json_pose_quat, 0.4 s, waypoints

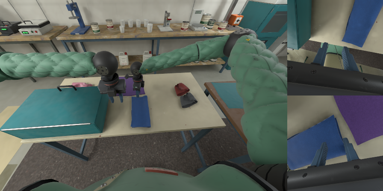R 659 -11 62, -10 1 -100, 97 -24 -9, 39. L 475 103 222, 1 0 -100, -2 -100 0, 36. Base. Head -5 48. Camera 136 -6 627, 66 -6 -75, -9 -100 0
{"right": {"position": [0.659, -0.011, 0.062], "rotation": [0.032, -0.785, -0.617, 0.036], "gripper": 0.039}, "left": {"position": [0.475, 0.103, 0.222], "rotation": [0.000, 1.000, -0.011, 0.003], "gripper": 0.036}, "base": [0.000, 0.000, 0.000], "head": [-0.086, 0.838]}

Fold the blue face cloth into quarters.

{"right": {"position": [0.659, -0.012, 0.018], "rotation": [0.050, -0.715, -0.696, 0.048], "gripper": 0.040}, "left": {"position": [0.475, 0.102, 0.222]}}
